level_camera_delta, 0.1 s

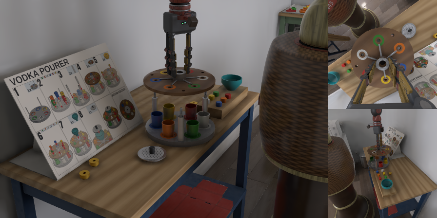R 47 417 1246, 0 100 1, -88 0 -47, 41. Camera 1448, 0 41 91, 100 1 0

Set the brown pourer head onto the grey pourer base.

R504520477499506500490
